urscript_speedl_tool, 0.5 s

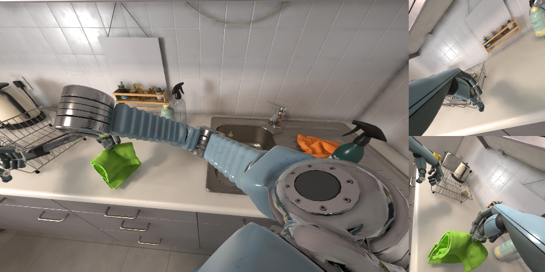R -301 299 309, 0 100 0, -61 0 79, 0, tips 15 82 126, 25 94 127, 7 95 128, -11 90 122, -28 93 106. L -585 349 244, -2 100 9, 21 9 -97, 27, tips 16 -67 127, 25 -111 127, 6 -111 127, -11 -112 122, -28 -115 106. Camera 481, 0 65 76, 100 0 0

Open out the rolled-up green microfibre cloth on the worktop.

speedl(in_tool([0.032, 0.012, -0.007, 0.00, 0.00, 0.10]), a=5) # right
rq_move(255) # right
set_thumb([0.000, 0.000, 0.000]) # right
set_index([0.000, 0.000, 0.000]) # right
set_middle([0.000, 0.000, 0.000]) # right
set_ring([0.000, 0.000, 0.000]) # right
set_little([0.000, 0.000, 0.000]) # right
speedl(in_tool([0.000, 0.000, 0.000, 0.00, 0.00, 0.00]), a=5) # left
rq_move(190) # left
set_thumb([0.000, 0.000, 0.000]) # left
set_index([0.000, 0.000, 0.000]) # left
set_middle([0.000, 0.000, 0.000]) # left
set_ring([0.000, 0.000, 0.000]) # left
set_little([0.000, 0.000, 0.000]) # left
